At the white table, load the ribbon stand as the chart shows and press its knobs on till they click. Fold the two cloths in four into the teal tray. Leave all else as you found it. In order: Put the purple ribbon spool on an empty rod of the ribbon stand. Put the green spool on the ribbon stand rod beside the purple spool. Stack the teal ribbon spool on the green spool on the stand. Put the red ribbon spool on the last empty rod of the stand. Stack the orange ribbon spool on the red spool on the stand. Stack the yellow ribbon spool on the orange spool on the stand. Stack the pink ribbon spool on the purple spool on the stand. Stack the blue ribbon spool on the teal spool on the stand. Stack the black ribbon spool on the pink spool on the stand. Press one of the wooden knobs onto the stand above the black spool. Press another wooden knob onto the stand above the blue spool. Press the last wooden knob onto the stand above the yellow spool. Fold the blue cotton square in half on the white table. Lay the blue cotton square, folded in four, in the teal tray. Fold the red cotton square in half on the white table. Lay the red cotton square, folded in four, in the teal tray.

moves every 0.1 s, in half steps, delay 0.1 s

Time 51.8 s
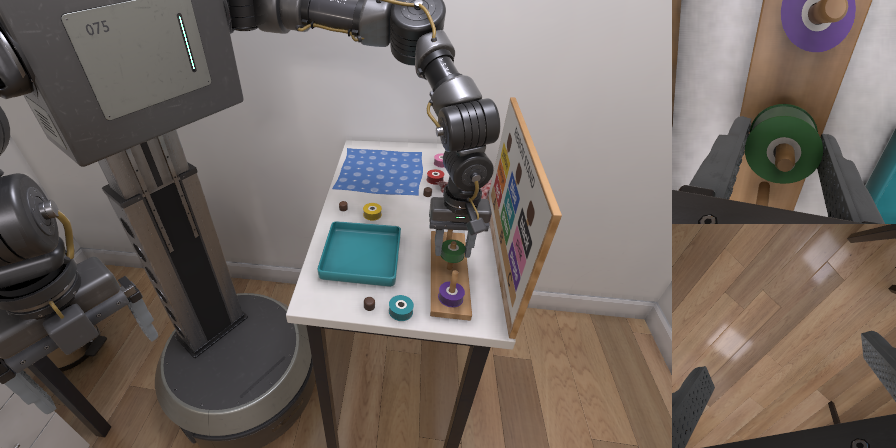C539 R420601315500600500569500573110e363515304 L549650406500600500401500516049e531549455

L500512500
L500510500
L500510500
L498510500
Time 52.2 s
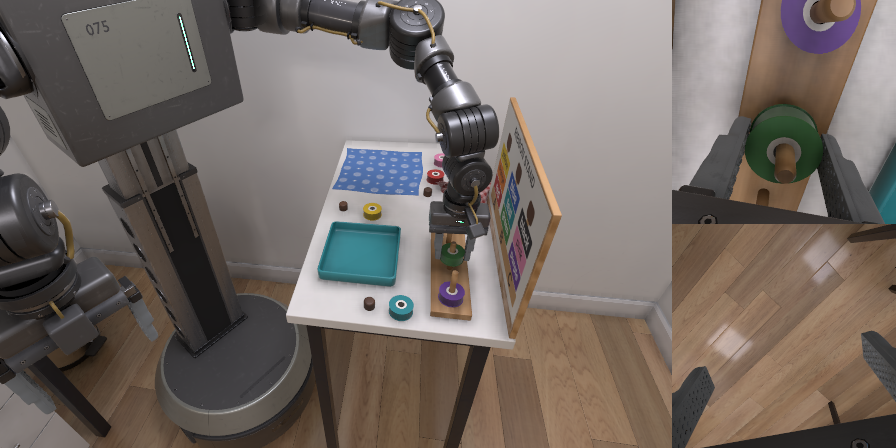C539 R420601315500600500569500573110e363515304 L549652406500600500401500516049e530551455

L498512500
L500512500
L500512500
L500510500
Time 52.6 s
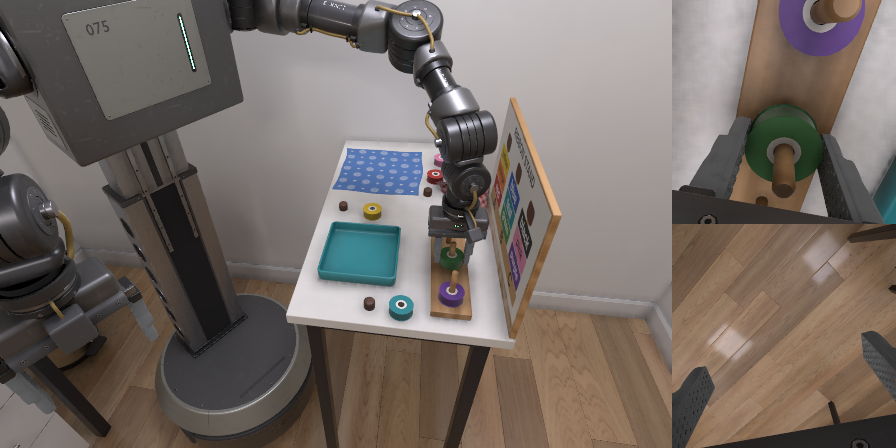C539 R420601315500600500569500573110e363515304 L549655406500600500401500516049e530552454

L500510500
L500510500
L500512500
L500512500
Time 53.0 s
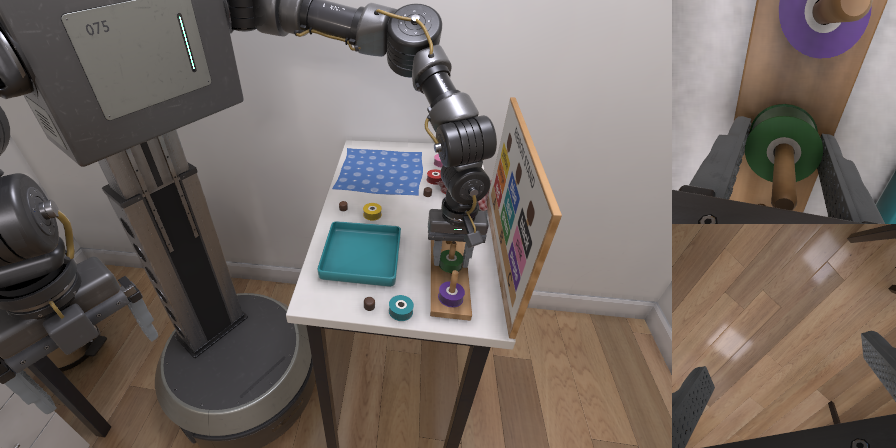C539 R420601315500600500569500573110e363515304 L549657406500600500401500516049e529554453

L500512500
L500510500
L500510500
L500506500
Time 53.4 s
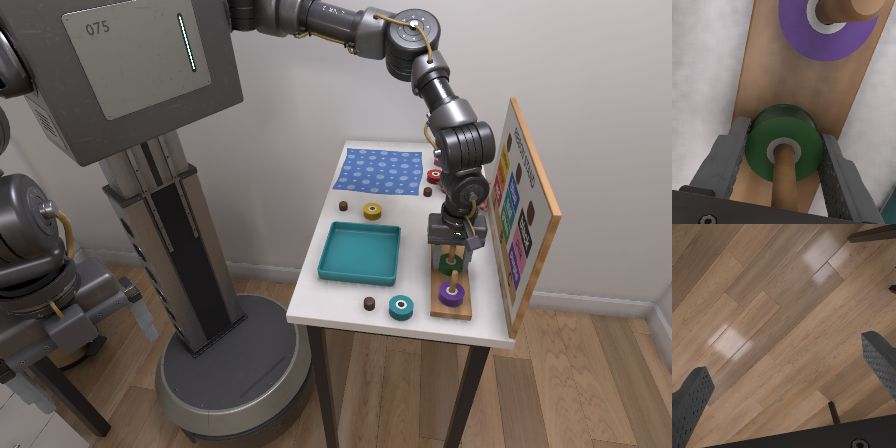C539 R420601315500600500569500573110e363515304 L549660406500600500401500516049e528556453

L500500500
hold
hold
hold
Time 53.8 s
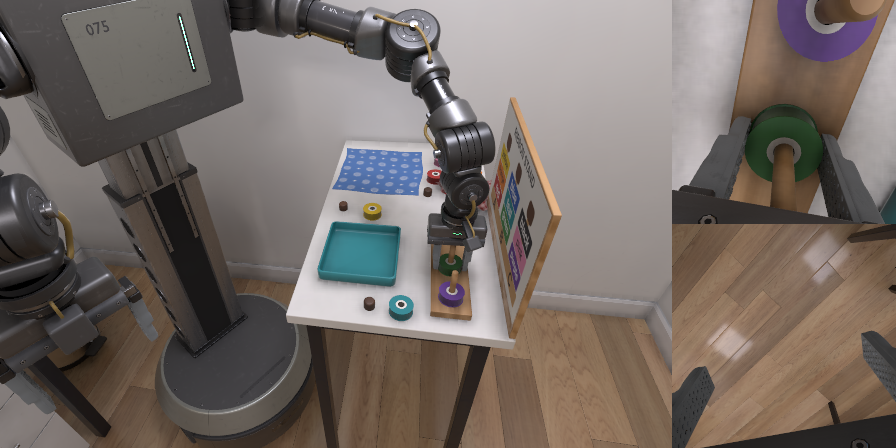C539 R420601315500600500569500573110e363515304 L549660406500600500401500516049e528556453

hold
hold
L500500500500500500515
hold
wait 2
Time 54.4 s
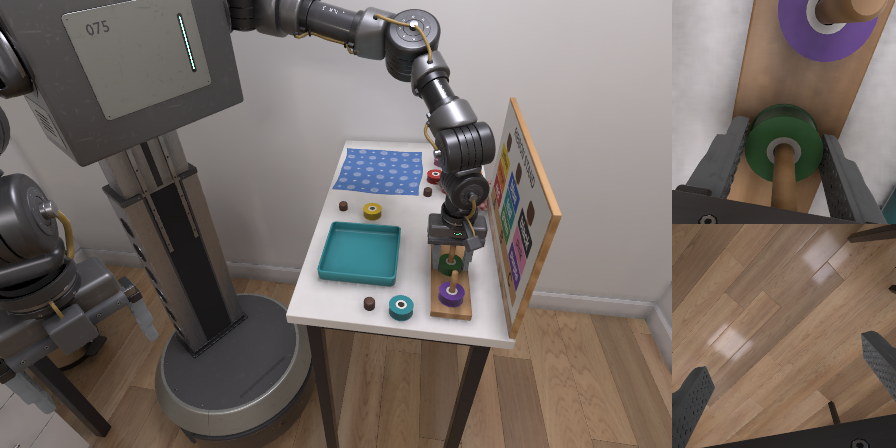C539 R420601315500600500569500573110e363515304 L549660406500600500401500516059e528556453

hold
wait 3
L500486502
L500472502
L500454500
